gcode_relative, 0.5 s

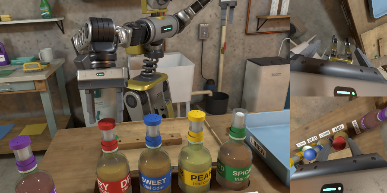R 351 -719 278, 17 -25 -95, -86 -52 -2, 58. L 383 127 427, 0 0 -100, 0 -100 0, 110. Base. Camera 717 -1050 529, -55 74 -38, 82 57 -5

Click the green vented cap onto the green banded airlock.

T1 G91 G1 X-50.0 Y54.3 Z1.4 A-0.7 B-0.2 C-5.6 S53.2
